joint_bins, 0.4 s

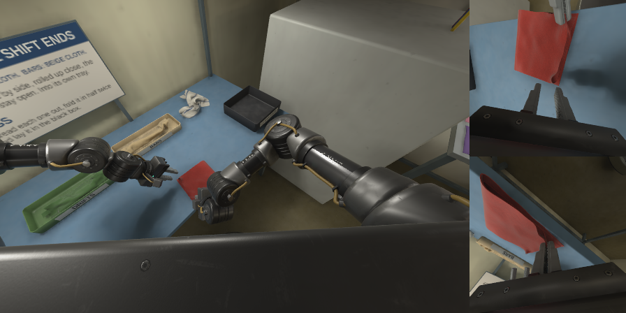R joints 68 -10 -121 108 -42 -65 -92, 333 141 24, 44 48 -76, -86 0 -50, 3. L joints 83 57 -121 125 -30 -24 -2, 425 247 71, 27 -38 -88, -53 70 -47, 28. Torso joints 839. Base. Head -3 57. Camera 120 -3 672, 54 -3 -84, -5 -100 0

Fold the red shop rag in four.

125 136 128 135 141 127 109 13 129 128 128 128 128 128 128 64 127 128 128 128 128 128
